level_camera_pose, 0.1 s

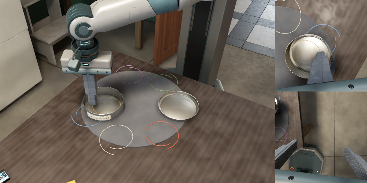R -257 329 883, 0 100 0, -75 0 67, 128. L -129 587 601, 0 100 1, -100 0 3, 0. Camera 615, 1 68 74, 100 -1 0
R436582471500600500425500567128 L468647400500600501400500503000

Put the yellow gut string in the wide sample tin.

L468649400500600500400500504000
